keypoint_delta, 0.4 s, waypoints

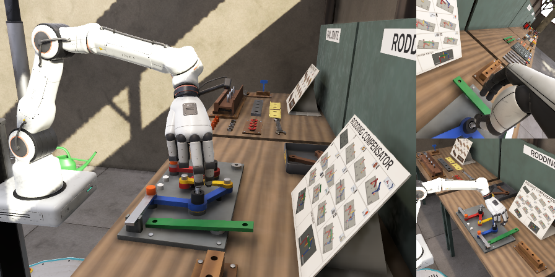R -9 351 788, 7 100 0, 10 -1 -99, 46, tips 21 33 176, 34 100 178, 9 100 178, -14 57 94, -31 56 85. Base. Camera 1341, 1 31 95, 100 -2 0

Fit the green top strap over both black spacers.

R494553447519499491485500501t500500500r500500500l501500500
